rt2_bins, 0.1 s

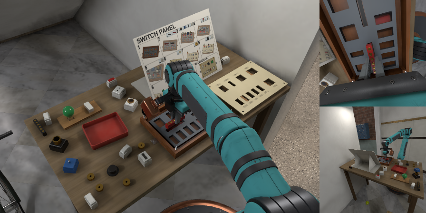R 407 -99 901, 0 0 -100, -100 -10 0, 13. Base. Camera -144 350 1710, 57 -39 -72, -55 -84 2

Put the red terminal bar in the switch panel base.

0 128 128 128 128 128 128 239 128 128 128
